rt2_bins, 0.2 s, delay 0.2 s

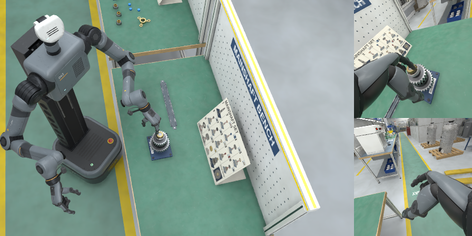R 514 -501 318, 62 25 -74, 29 -95 -8, 48, tips 17 2 124, 28 90 125, 6 44 75, -13 40 66. L 567 69 195, 1 -15 -99, -100 -6 0, 48, tips 17 0 123, 27 -87 126, 6 -43 75, -13 -40 67. Base. Camera 1061 -664 1922, -21 44 -87, 85 52 6

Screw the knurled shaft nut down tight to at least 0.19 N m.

0 128 128 128 128 128 128 127 128 128 128 128 128 128 128 128 128 128 128 128 145 131 127 128 128 149 122 128 128 128 128 128 128 128 128 128 128 128 128 128 128 128
